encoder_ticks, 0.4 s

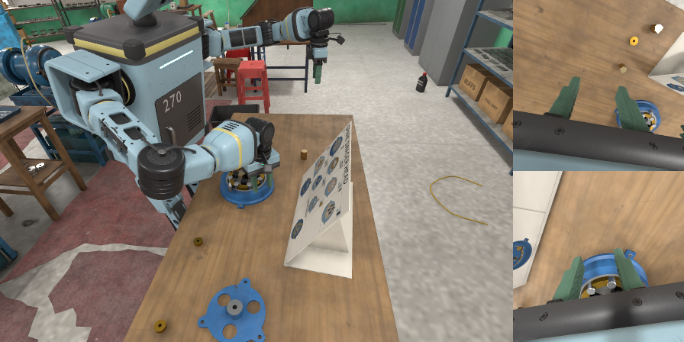R joints 83 28 -93 102 -105 83 115, 408 -91 122, 0 0 -100, -63 -77 0, 42. L joints 88 59 -65 95 87 -108 57, 459 379 318, -1 0 -100, 38 -93 0, 50. Torso joints 515. Base. Camera 707 -738 745, -35 71 -62, 92 39 -6
2988,2362,994,3207,849,2994,3355,42,3054,2714,1312,3129,3034,823,2699,50,515,0,0,2048

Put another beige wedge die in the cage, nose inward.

2988,2363,994,3209,849,2994,3356,42,3054,2715,1313,3132,3035,823,2701,50,515,11,29,1988
